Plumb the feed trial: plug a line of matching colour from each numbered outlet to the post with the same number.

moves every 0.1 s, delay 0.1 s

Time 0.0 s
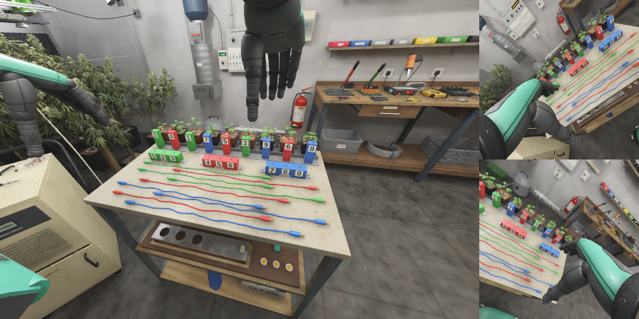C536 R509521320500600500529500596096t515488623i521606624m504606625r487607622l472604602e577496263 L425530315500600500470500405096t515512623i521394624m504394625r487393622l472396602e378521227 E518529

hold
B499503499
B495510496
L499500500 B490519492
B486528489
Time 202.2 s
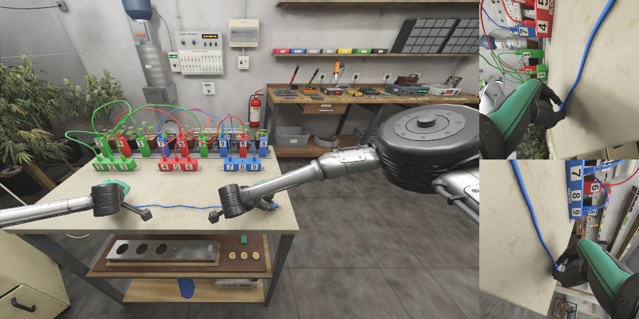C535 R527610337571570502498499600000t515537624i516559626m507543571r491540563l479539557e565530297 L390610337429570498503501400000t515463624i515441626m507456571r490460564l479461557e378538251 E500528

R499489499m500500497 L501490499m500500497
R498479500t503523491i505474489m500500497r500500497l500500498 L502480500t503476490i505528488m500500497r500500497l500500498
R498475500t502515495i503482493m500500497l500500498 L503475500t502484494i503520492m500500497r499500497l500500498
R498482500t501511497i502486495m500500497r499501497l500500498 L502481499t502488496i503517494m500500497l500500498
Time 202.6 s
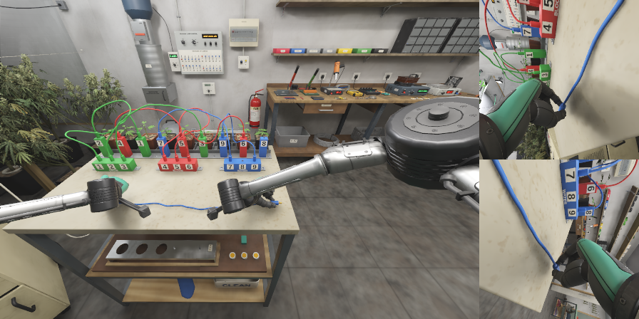C535 R527604337571571501498500600000t515536624i516559626m507544568r491540560l479540554e566528296 L391605337429571498503500400000t515463624i516441626m507456568r491460560l479460554e378537250 E500528

Rm500500497l500501498 L501492499500499500500m500500497r500499497l500499498
Rt502513496m500500497 L500499500m500500497r500499498
R500500500m500501498r500501499l500501499 Li502516494l500499499
Lm500499498r500499499l500499499
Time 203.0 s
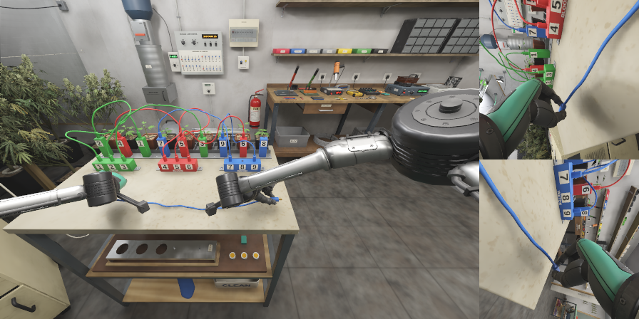C535 R526601337571571501498500600001t515535624i516558626m507544565r490541557l479541552e566525296 L391602336429571497504500400001t515464624i517441626m507456564r490459557l479460552e378537249 E500528

hold
Rm500501499r500501499l500501499
L501499500t502486495r499499499
R500499500
hold
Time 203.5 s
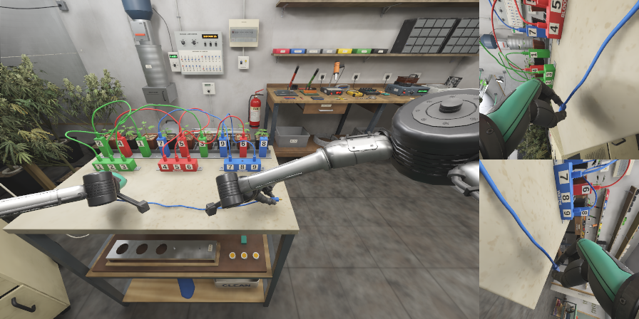C535 R526601337571571501498500600002t515535624i516558626m507545563r490542556l478542551e566525296 L391602336429571497504500400001t515464624i517441626m507455563r490458557l478459551e378537249 E500528

hold
hold
R502492502503503505500 L509492502503497496500
R504483504505506510500 L519483504507493491500
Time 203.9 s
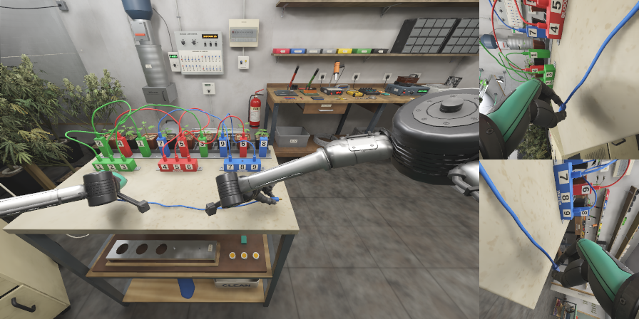C535 R527601337571571501498500600002t515535624i516558626m507545563r490542556l478542550e566525296 L392602337430571497504500400001t515464624i517441626m507455562r490458556l478459551e378537249 E500528

R506476506508508514500 L528475505510490488500
R507474508509509515500 L532472505511488486500
R507472512510510517500 L535471508513486484500
R507472518510511518500 L536472511514485483500
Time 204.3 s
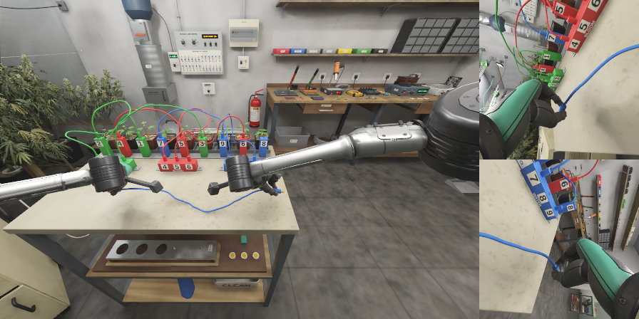C535 R528593339558581502509491599002t515535624i516558626m507545563r490542556l478542550e574522294 L402594339441581499517511402001t515464624i517441626m507455562r490458556l478459551e379535252 E500528

R507474526510511519500 L536475516514485483500t503485495i501515495r500499500
R507476534511511520500 L535479519514485483500
R508479539511511520500 L535482522514485482500e517493526
R508481542512511520500 L535483524514485482500t503484495i503517494e518492525
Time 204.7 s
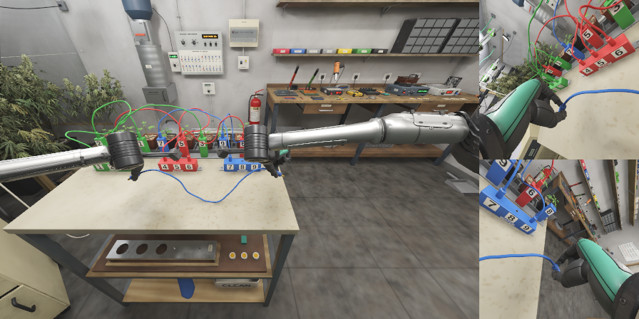C535 R530582351532594509530481594002t515535624i516558626m507545563r490542556l478542550e583520291 L419583346465593507545524414001t516464624i516441626m507455562r490457556l478459551e384533261 E500528

R508482543512512519500t502514495r499501500 L535483525515485483500t503486496i503515495
R507480544512511519500t503517494i503484494 L535483524515485483500t502484495i503517494
R507484543511511520500t502519493i503482493 L535485523515486482500t502482493i503520492
R507483543512511520500t503522491i504479491 L535484524515486482500t501479492i503523491
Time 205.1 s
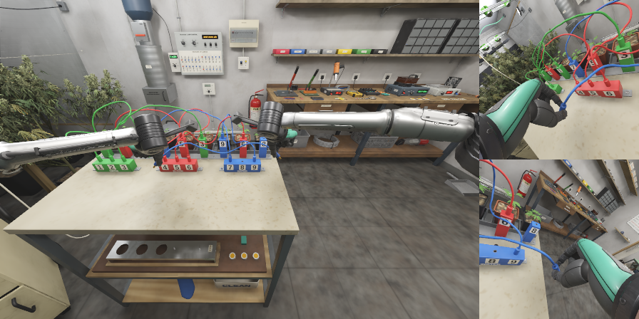C535 R532575370507598520550479584002t515535624i516558626m507545563r490543556l478542550e586522290 L434577357485597521568526431001t517464625i516441626m507455562r490457556l478459551e392531272 E500528

R507483543512512520500t503524490i504476490 L536484524515485482500t502476490i505525489e524499522
R507483542512511520500t504527489i505474488 L536485524515485482500t502474489i503528487e528499523
R506485542512511520500t504527488i503472486 L535486524515485482500t506472487i499530484e528500521
R506488540512511519500 L534489524515486482500t508472487i504530485
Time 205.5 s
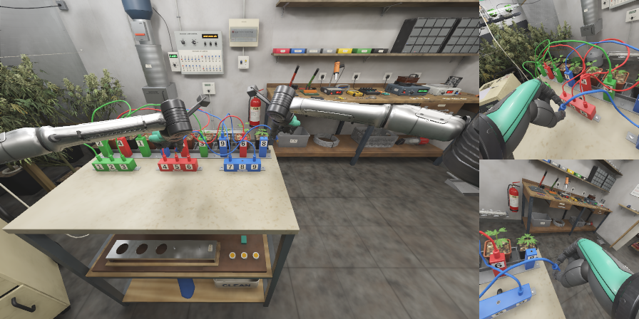C535 R534567388484592536568484571001t514536624i517559626m507545563r489543556l478542550e585525291 L450571367503592540586519452000t513463624i516441626m507455562r490457556l478459551e401531281 E500528

R505496537511511519500t506527488 L531497523515486483500i506529486
R504504534511510518500 L528504523514487484500i505529486
R503513528510509516500 L523512522512489486500
R502518521508508513500 L518516520510490488500
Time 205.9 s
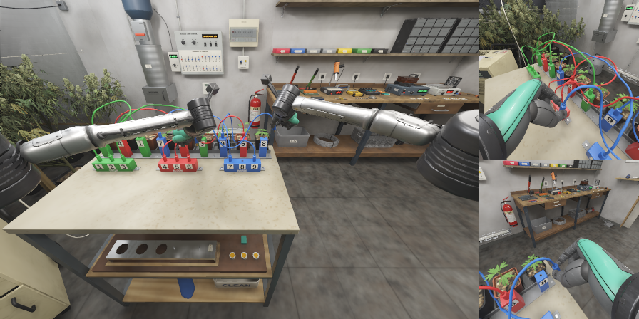C535 R535566403468579552581494558001t514536624i516558626m507545563r489543556l478542550e580530293 L462570378513580559596505473000t517463624i516442626m507455562r490457556l478459551e413534288 E500528

R501518516507506510500 L513516516508492490500t502472487
R500514512506505508500t505524489i504476489 L510513512507494492500t500479492i504522491
R500508507503503505500t504516494i503484494 L506507506t499487496i503515495r500499499
Rt504512496i501487495 L502502502502499498500i502515495
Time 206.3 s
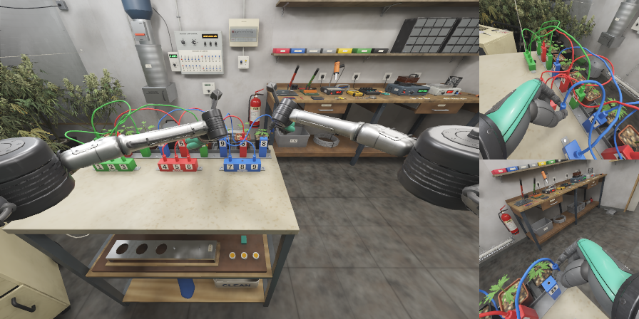C535 R535572410463570561586501551000t515537624i518559626m507545563r489543556l478542550e577536295 L467576384516571568598495483001t518464624i516441626m507455562r490457556l478459551e420540292 E500528

hold
L499500499500500500500
L500500499
hold
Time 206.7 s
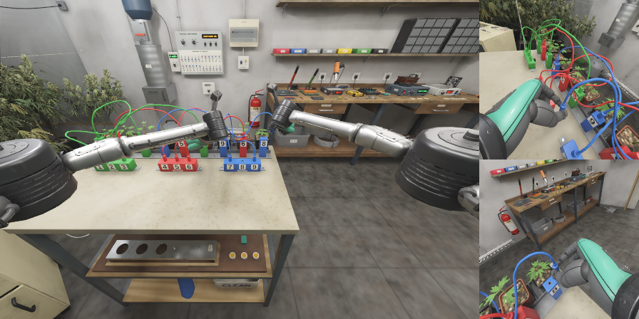C535 R535573410462569561586502551002t517536624i516559626m507545563r489543556l478542550e576536295 L468576385516571569598494483001t517464625i516441626m507455562r490456556l478459551e421540292 E500528

hold
hold
R490501499503500498500
R481503499505500496500 Lt499486495
R478506499505500495500t500514495i502485495
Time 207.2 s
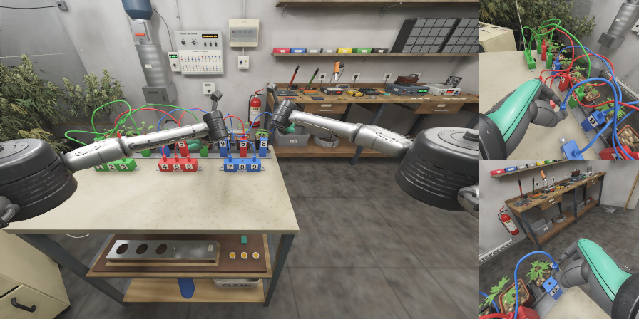C535 R535573410462569561586502551002t517536624i516559626m507545563r489543556l478542550e576536295 L468576384516571569598494483001t517464625i516441626m507455562r490456556l478459551e421540292 E500528

R483507500504500495500t500513496i502487496
R490508502503500497500
R497508503i502486495
R501505502
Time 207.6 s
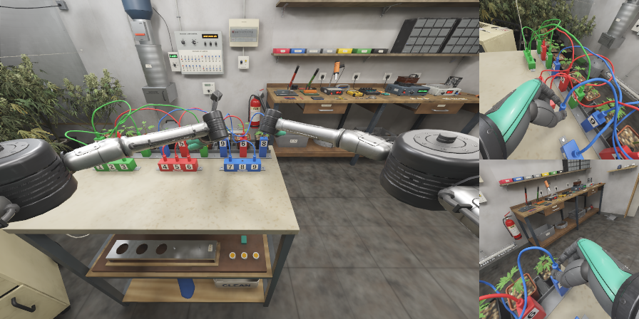C535 R528576411467567566586492551002t517536624i516559626m507545563r489543556l478542550e571538296 L468576384516571569598494483001t516464624i515441626m507455562r490456556l478459551e421540292 E500528

hold
hold
hold
R500502501
R501504502
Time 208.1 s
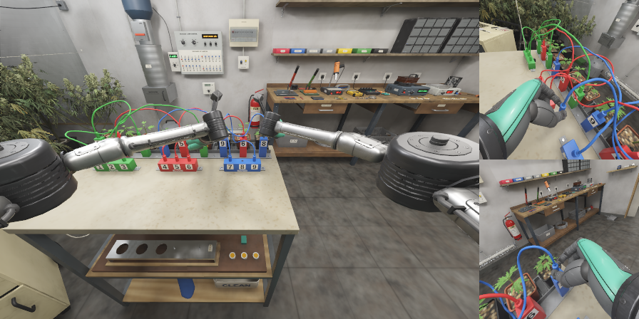C535 R528577411467567566586492551002t517536624i516559626m507545563r489543556l478542550e570539297 L468576384516571569598494483001t515464624i515441626m507455562r490456556l478459551e421540292 E500528

R501504502
R501503501
R500504500t499513495
R499505499
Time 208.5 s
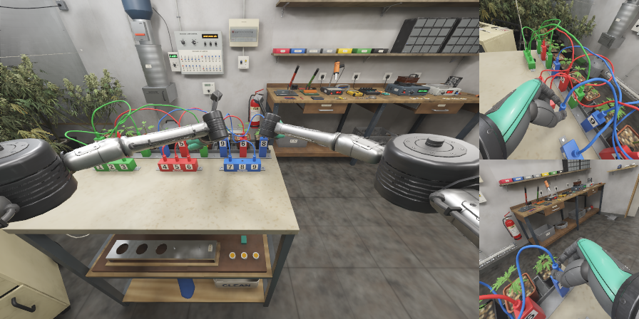C535 R528578412467567566586492551002t517536624i516559626m507545563r489543556l478542550e569540297 L468576384516571569598494483001t515464624i515441626m507455562r490456556l478459551e421540292 E500528

R499505499
Rt500515495i503483494
Rt500518493i503480492
Rt500521492i504478491
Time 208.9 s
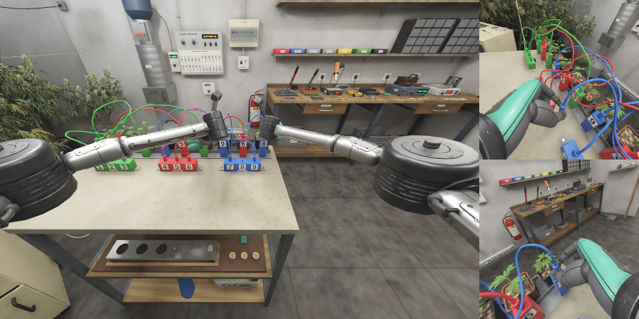C535 R528580412467567567586492550001t516536624i516559626m507545563r489543556l478542550e569541297 L468576385516571569598494483001t515464624i515441626m507455562r490456556l478459551e421540292 E500528

Rt501527488i505472487l500500501
R498503501t503535482i508464480
R497505501t503536481i508463479
R497508501
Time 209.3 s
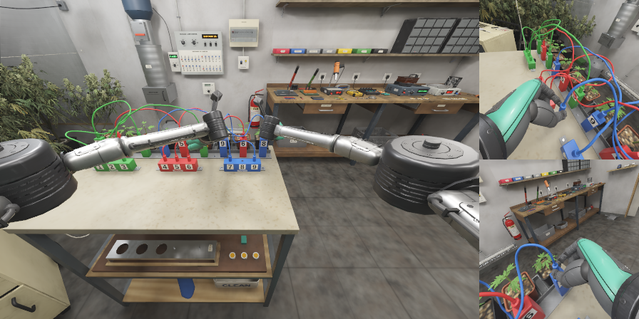C535 R528580412467567567586492550000t516537624i516559626m507545563r489543556l478542551e569541297 L468576385516571569598494483001t515464624i515441626m507455562r490456556l478459551e421540292 E500528

R497511500i508462478l501500500
R497512500
R497512500
R497510500
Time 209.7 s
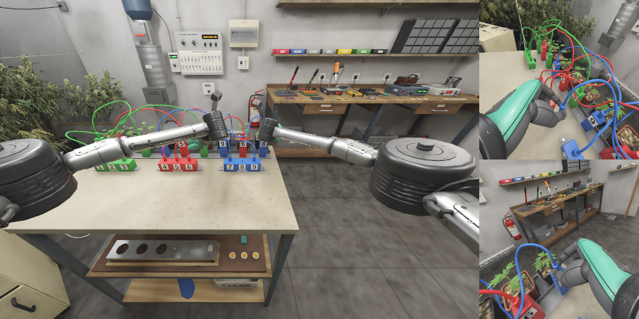C535 R527582412467567567586492550000t516538623i516559626m507545563r489543556l478542551e568542297 L468576385516571569598494483001t515464624i515441626m507455562r490456556l478459551e421540293 E500528

hold
hold
R499504500t502533482
R500499500
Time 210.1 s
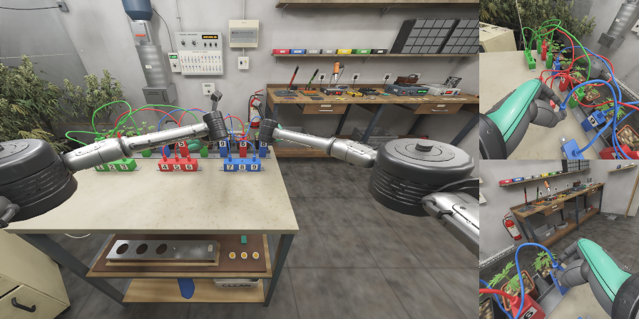C535 R527582412467566567586492550000t516538623i516560626m507545563r489543556l478542551e568542298 L468576385516571569598494483001t515464624i515441626m507455562r490456556l478459551e421540293 E500528

R500497500
R499497500
R499497499t502531484i507464480
Rt502524490i506471486m500500499r500501499l500500499
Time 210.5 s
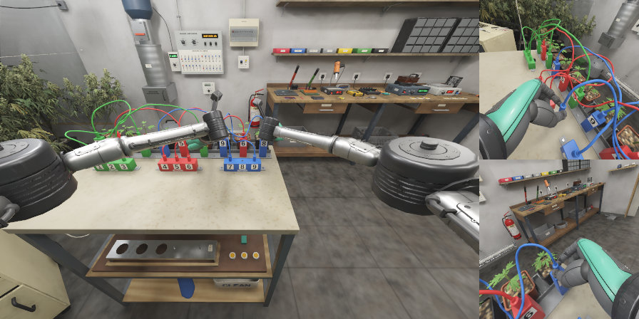C535 R528581412467567566586492550000t515538623i516559626m507545563r489543556l478542551e568541297 L468576384516571569598494483001t515464624i515441626m507455562r490456556l478459551e421540292 E500528

Rt501522491i505472488
Rt502526488i506469485r500500499
Rt502522491i505475489
R500499500t500508498i501491497
Rt500499500i500501500
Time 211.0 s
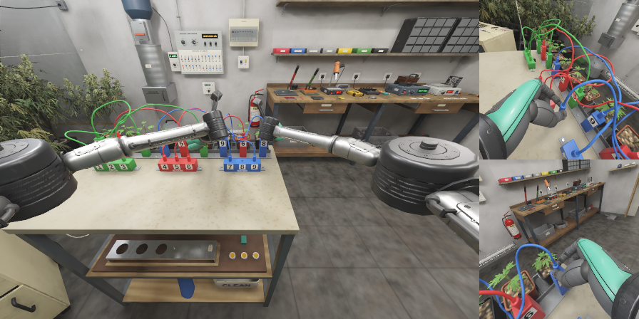C535 R527581412467567566586492550000t515537624i515559626m507545562r490543555l478542550e568541297 L468576384516571569598494483001t515464624i515441626m507455562r490456556l478459551e421540292 E500528

Rt500499500
Rt500499500i500501500
Rt501498499i500501499
R501499498t501494500i500505499m500500502r500499502l500500501
R503494493t501493500i500506499m500499504r500498506l501497503
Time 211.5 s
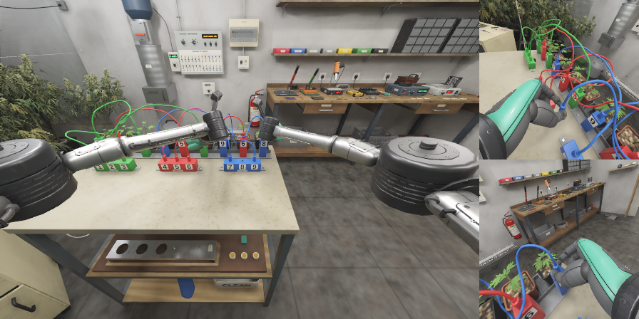C535 R527581412467567566586492551004t514535624i515562626m507545562r490543555l478542550e568541297 L468576384516571569598494483001t515464624i515441626m507455562r490456556l478459551e421540292 E500528

R506487487t500495501i500503500m500498508r500499504l501498504 L502500499
R510481480m500499504r501497504l501498506 L511501495
R512480474m499500506r500499505 L521502490e512498504
R515481467499499499500m499500505 L528503487
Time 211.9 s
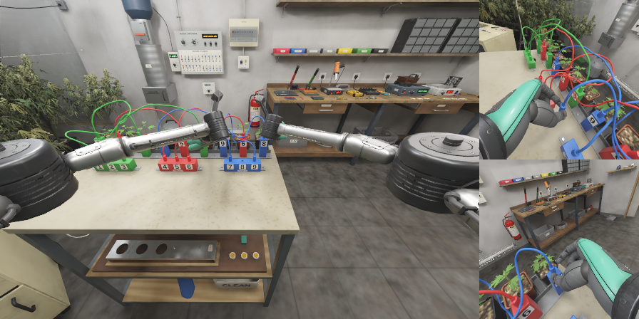C535 R529578409467567567586492550012t515528624i515567625m507544568r490541560l478540554e575538295 L468576384516571569598494483001t515464624i515441626m507455562r490456556l478459551e422540292 E500528

R517483460498498497500m500500505r500501503l500500502 L529503487
R519485454497498496500m500500502r500500502 L528505487t499486495i503516494
R519487451497498496500m500500501l500500502 L527504488
R521490451497498496500m500500501r500500501l501500501 L526504489
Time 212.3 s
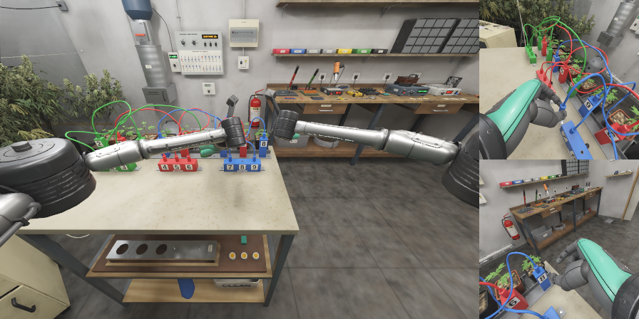C535 R536570392468569565585490552012t515528624i515567626m506543573r490540565l478539558e591533289 L480578379516571569598494483001t515464624i516441626m507455562r490456556l478459551e428541294 E500528

R524493452496497495500l501500501 L524505491e519500504
R529500456494496493500 L522507494
R533507460493495490500 L520509499t503485495i502515495
R537514466492494488500 L516511504
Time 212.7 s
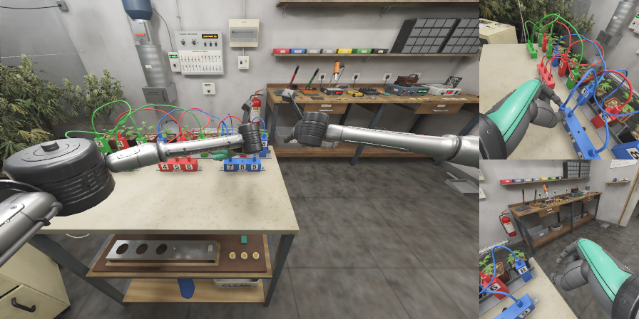C535 R546567373471574560582487556012t515528624i515567626m506543574r490540566l479539559e607530278 L491580375516571569598494483001t513464624i516441626m507455562r490456556l478459551e436542296 E500528

R538518470491493487500 L512513508
R536519474491493488500 L507512510
R533518476492494489500 L504511511
R529515480494495490500 L502509510
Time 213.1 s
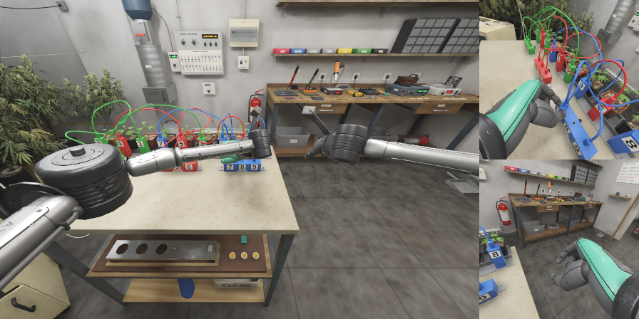C535 R561574360480584550574480565012t515528624i515567626m506543574r490540566l479539559e618532264 L496586378516571568598494484001t514464624i516441626m507455562r490456556l478459551e442545296 E500528

R525513482495496491500 L503509509
R520510485495496493500 L502507508
R517509488496497495500 L502506507
R510505493498498497500
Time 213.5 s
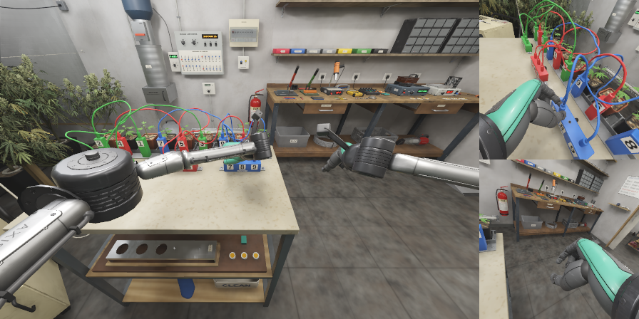C535 R572580352488590542566476571012t515528624i515567626m506543574r490540566l479539559e623534255 L497589382516571568598494484001t514464624i516441626m507455562r490456556l478459551e446547296 E500528

hold
L499500500
hold
hold
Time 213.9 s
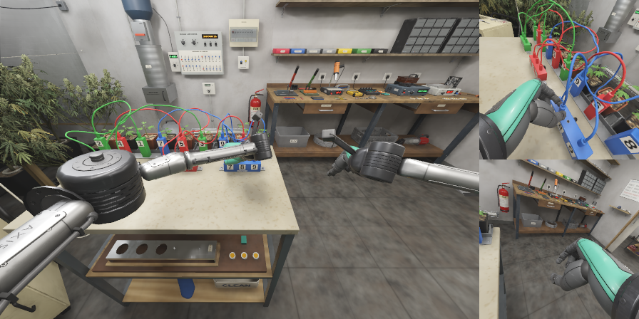C535 R575581350489591540564476572012t515528624i515567626m506543574r490540566l479539559e625535252 L497590383516571569598494483001t514464624i516441626m507455562r490456556l478459551e447547296 E500528

hold
L508501503
L515503507t504485495
L518505508
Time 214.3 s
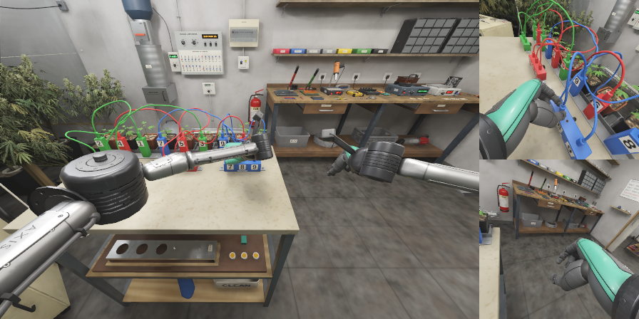C535 R575581350489591540565476572012t515528624i515567626m506543574r490540566l479539559e625535252 L499591384516571568598494483001t514464624i516441626m507455562r490456556l478459551e448547296 E500528

L514506507
L507507505
L501507503
Le501507499
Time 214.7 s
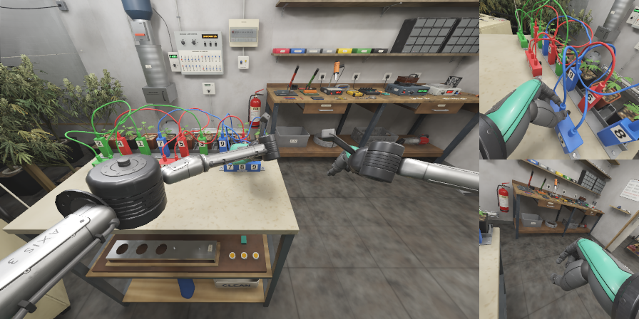C535 R575581350489591540565476572012t515528624i515567626m506543574r490540566l479539559e624535252 L503593386516571568598494484001t516464624i516441626m507455562r490456556l478459551e457549295 E500528

hold
L500500500
hold
hold
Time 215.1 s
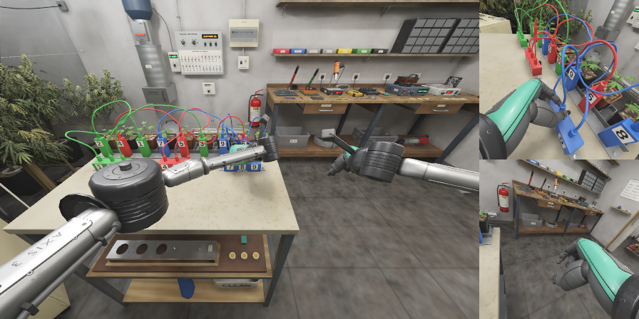C535 R575581350489591540565476572012t515528624i515567626m506543574r490540566l479539559e625535252 L503595387516571568598494484001t516464624i516441626m507455562r490456556l478459551e457551295 E500528

L500500500500500503500
L501500500499500506500t500485495
L502499500498500508500
L501499500498500507500
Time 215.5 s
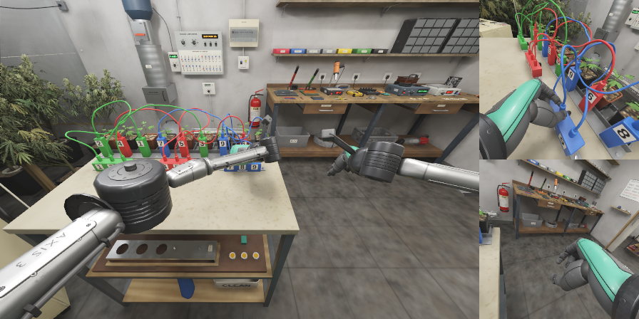C535 R575581350489591540565476572012t515528624i515567626m506543574r490540566l479539559e625535252 L503595387512573568599499484001t516464624i516441626m507455562r490456556l478459551e459551295 E500528

L501499500499500505500
hold
hold
hold
